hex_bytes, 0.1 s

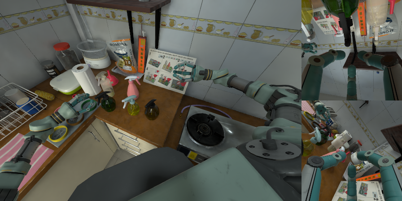R 140 373 538, -99 -1 16, 15 -37 92, 26, tips 0 -21 147, 18 10 146, -18 11 146. L -358 485 440, 61 0 79, -73 37 57, 29, tips 0 23 146, 20 -11 147, -20 -11 147. Base. Head -22 49. Camera 673, 0 75 66, 100 0 0

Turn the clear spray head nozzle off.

800800800800800800D0A8008008008008008008008008007AF89E8B87637CB87ACA2800800800800800800800800800800800800800800
